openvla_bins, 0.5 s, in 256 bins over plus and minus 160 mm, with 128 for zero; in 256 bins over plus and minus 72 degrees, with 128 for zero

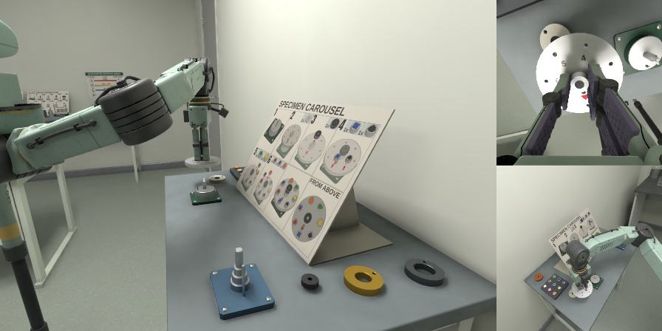R -141 -36 862, 1 96 28, -1 28 -96, 20. Base. Camera 308, -1 -96 -28

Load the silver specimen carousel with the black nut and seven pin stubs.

141 147 66 127 127 128 1 128 128 128
